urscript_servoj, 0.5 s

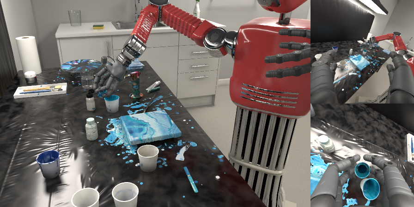R joints 46 116 -52 128 54 -57 150, 402 -620 139, 46 -48 -75, -42 -86 29, 6, tips 18 -11 144, 18 10 144, -18 21 147, -18 -22 147. L joints 67 25 -17 108 -70 78 -97, 472 35 401, -7 -98 -16, -97 3 25, 126, tips 18 74 147, 18 -74 147, -18 -74 147, -18 74 147. Torso joints 308. Camera 1158 91 560, -78 -45 -43, -50 86 0
servoj([0.8063, 2.0239, -0.9128, 2.2385, 0.9447, -0.9986, 2.6120]) # right
rq_move(244) # right
set_thumb([0.018, -0.011, 0.144]) # right
set_index([0.018, 0.010, 0.144]) # right
set_middle([-0.018, 0.021, 0.147]) # right
set_ring([-0.018, -0.022, 0.147]) # right
servoj([1.1607, 0.4278, -0.2896, 1.8935, -1.2222, 1.3600, -1.6894]) # left
rq_move(0) # left
set_thumb([0.018, 0.074, 0.147]) # left
set_index([0.018, -0.074, 0.147]) # left
set_middle([-0.018, -0.074, 0.147]) # left
set_ring([-0.018, 0.074, 0.147]) # left
set_torso([0.308])

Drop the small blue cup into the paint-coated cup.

servoj([0.9256, 2.2148, -1.1975, 2.2431, 1.0898, -0.6959, 2.7053]) # right
set_index([0.018, 0.011, 0.144]) # right
set_middle([-0.018, 0.010, 0.144]) # right
set_ring([-0.018, -0.010, 0.144]) # right
servoj([1.1609, 0.4282, -0.2895, 1.8942, -1.2228, 1.3597, -1.6885]) # left
